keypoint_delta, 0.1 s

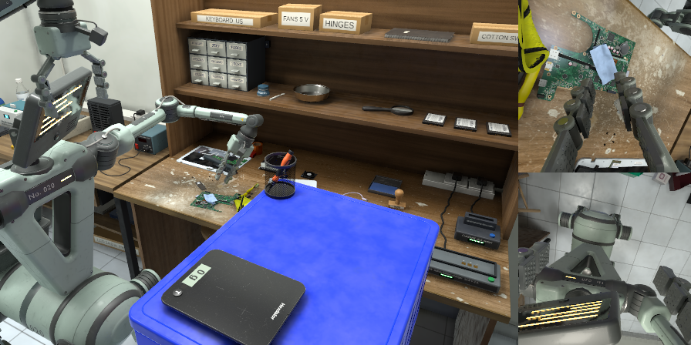R -372 276 794, 0 100 0, -46 0 -89, 116. L -138 735 1323, -49 86 -11, -84 -50 -20, 26. Camera 838, 0 48 88, 100 0 0

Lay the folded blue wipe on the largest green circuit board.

R500500500500500500500500500 L499470501505505500506503500
